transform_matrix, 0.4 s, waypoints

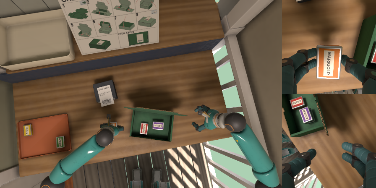R 617 -192 216, 8 29 -95, 94 -35 -3, 49, tips 0 -33 146, 12 32 147, -12 33 147. L 557 236 118, 14 1 -99, 1 -100 -1, 40, tips 0 29 145, 12 -29 147, -12 -28 147. Base. Camera 601 95 1089, 14 -1 -99, 2 -100 1
right matrix: 0.344 0.936 0.077 0.617 0.889 -0.351 0.293 -0.192 0.301 -0.032 -0.953 0.216; gripper: 0.049; thumb: 0.000 -0.033 0.146; index: 0.012 0.032 0.147; middle: -0.012 0.033 0.147
left matrix: 0.990 0.013 0.142 0.557 0.011 -1.000 0.011 0.236 0.142 -0.009 -0.990 0.118; gripper: 0.040; thumb: 0.000 0.029 0.145; index: 0.012 -0.029 0.147; middle: -0.012 -0.028 0.147
base: 0.000 0.000 0.000

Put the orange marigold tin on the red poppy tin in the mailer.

right matrix: 0.344 0.936 0.078 0.617 0.889 -0.351 0.294 -0.192 0.302 -0.032 -0.953 0.216; gripper: 0.050; thumb: 0.000 -0.034 0.146; index: 0.012 0.033 0.147
left matrix: 0.986 -0.081 0.148 0.557 -0.081 -0.997 -0.006 0.095 0.148 -0.006 -0.989 0.116; gripper: 0.025; thumb: 0.000 0.006 0.138; index: 0.012 -0.010 0.142; middle: -0.012 -0.010 0.142
